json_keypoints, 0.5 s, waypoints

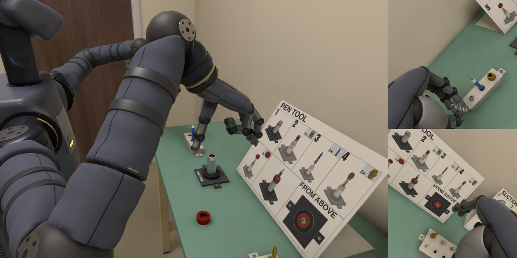R 450 -345 324, 0 0 -100, 100 0 0, 96, tips 15 -12 123, 23 106 124, 6 106 125, -10 40 66, -22 39 60. L 480 269 213, 0 0 -100, -96 28 0, 11, tips 15 -33 124, 24 -60 125, 6 -57 125, -10 -42 59, -22 -41 53. Base. Camera 252 -759 564, 28 86 -43, 95 -31 1
{"right": {"points": [450.4, -345.1, 443.6, 392.3, -345.1, 323.6, 508.3, -344.9, 323.6], "thumb": [15.1, -12.3, 123.0], "index": [23.2, 105.6, 124.3], "middle": [6.1, 106.3, 125.3], "ring": [-10.0, 39.9, 66.5], "little": [-21.5, 38.7, 60.2]}, "left": {"points": [480.1, 268.8, 332.8, 465.2, 273.0, 212.8, 494.7, 264.2, 212.8], "thumb": [14.8, -32.7, 124.3], "index": [23.7, -60.0, 125.1], "middle": [5.7, -56.9, 125.2], "ring": [-10.1, -42.3, 58.6], "little": [-21.8, -41.1, 53.3]}, "base": [0.0, 0.0, 0.000]}

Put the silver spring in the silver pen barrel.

{"right": {"points": [450.8, -344.7, 443.2, 392.6, -344.7, 323.3, 508.6, -344.5, 323.1], "thumb": [14.9, -11.9, 123.1], "index": [23.1, 105.7, 124.2], "middle": [6.0, 106.3, 125.3], "ring": [-10.0, 39.9, 66.4], "little": [-21.3, 38.7, 60.2]}, "left": {"points": [479.1, 262.7, 337.2, 469.3, 265.8, 217.2, 488.3, 259.6, 217.2], "thumb": [15.1, -38.5, 122.4], "index": [23.4, -57.2, 124.8], "middle": [5.7, -54.7, 124.2], "ring": [-10.1, -42.3, 57.7], "little": [-20.8, -41.1, 52.3]}, "base": [0.0, 0.0, 0.001]}
